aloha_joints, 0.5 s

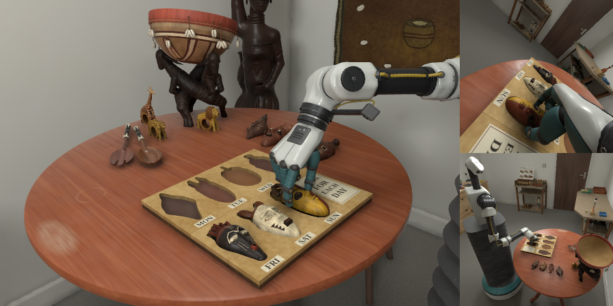R joints -13 20 109 42 -64 -38, 357 -251 36, 1 1 -100, 77 64 2, 30, tips 14 14 124, 15 73 125, 7 45 63, -10 43 56, -22 42 51. Torso joints 422. Base. Camera 526 381 436, -6 -90 -42, -100 8 -4
[-0.218, 0.357, 1.901, 0.736, -1.109, -0.655, 0.31, 0.014, 0.014, 0.124, 0.015, 0.073, 0.125, 0.007, 0.045, 0.063, -0.010, 0.043, 0.056, -0.022, 0.042, 0.051, 0.422, 0.000, 0.000, 0.000]

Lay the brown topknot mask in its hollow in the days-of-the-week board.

[-0.234, 0.400, 1.983, 0.741, -1.139, -0.580, 0.42, 0.014, 0.009, 0.124, 0.015, 0.083, 0.126, 0.007, 0.045, 0.069, -0.010, 0.041, 0.060, -0.022, 0.041, 0.054, 0.422, 0.000, 0.000, 0.000]
